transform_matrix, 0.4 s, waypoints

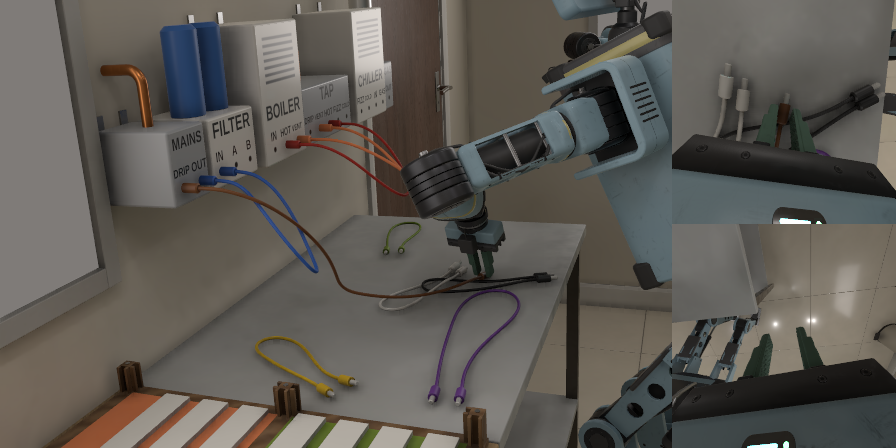R 370 -340 230, 0 1 -100, 44 -90 -1, 35. L 321 215 25, 4 -36 -93, -100 -10 -1, 19. Base. Camera -552 1588 613, 66 -70 -28, -74 -67 -7
right matrix: 0.900 0.435 -0.002 0.370 0.435 -0.900 0.009 -0.340 0.002 -0.009 -1.000 0.230; gripper: 0.035
left matrix: 0.090 -0.995 0.042 0.321 -0.929 -0.099 -0.357 0.215 0.360 -0.007 -0.933 0.025; gripper: 0.019
base: 0.000 0.000 0.000

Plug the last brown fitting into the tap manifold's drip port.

right matrix: 0.900 0.435 -0.001 0.370 0.435 -0.900 0.009 -0.340 0.003 -0.009 -1.000 0.230
left matrix: 0.090 -0.995 0.042 0.322 -0.928 -0.099 -0.358 0.214 0.360 -0.007 -0.933 0.044
